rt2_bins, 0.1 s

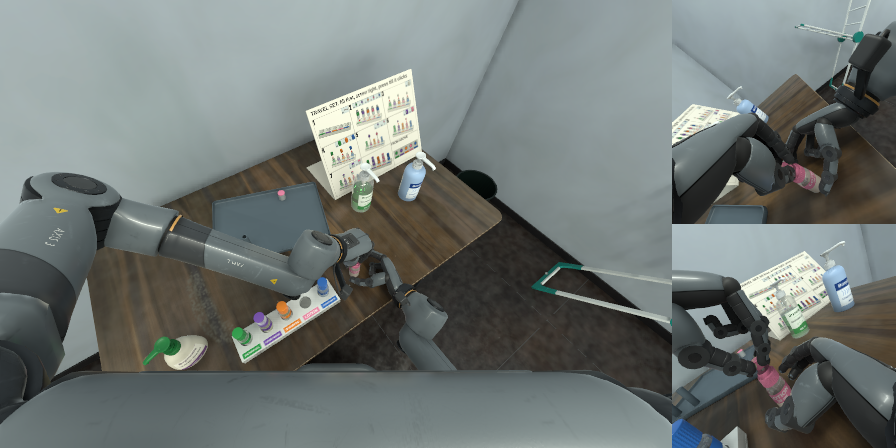R 421 -61 39, 24 88 -40, 97 -26 1, 54, tips 16 11 123, 27 82 125, 6 82 124, -13 40 67. L 417 -55 104, 11 -3 -99, -63 77 -9, 3, tips 17 -36 123, 24 -54 124, 6 -56 124, -14 -43 56. Base. Head 0 57. Camera 120 0 727, 55 0 -84, 0 -100 0

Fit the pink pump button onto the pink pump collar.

0 128 128 128 128 128 128 117 128 130 128 128 127 128 128 126 128 128 128 128 128 128 127 128 128 128 255 128 128 128 128 128 128 128 128 128 128 128 128 128 128 128 128 128
